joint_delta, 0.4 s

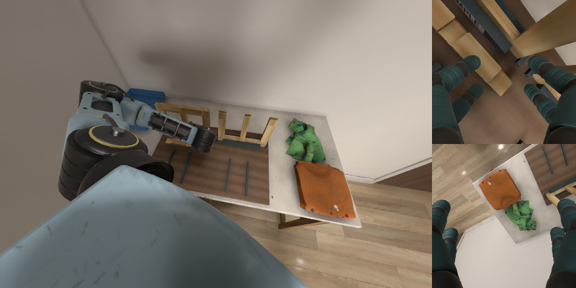R joints 163 17 -137 67 -25 109 122, 412 -157 616, 0 0 -100, 0 100 0, 112, tips 19 -66 131, 19 66 131, -19 66 131, -19 -66 131. L joints 45 75 -86 132 20 -85 -118, 377 354 93, 40 44 -81, 92 -23 33, 50, tips 19 33 131, 19 -33 131, -19 -33 131, -19 33 131. Torso joints 772. Base. Head 41 56. Camera 107 48 660, 42 36 -83, 65 -76 0

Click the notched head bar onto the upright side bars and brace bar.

R499499500499500500500500 L502739545450865761492501t500500500i500499500m500499500r500501500 B500500500 E499500
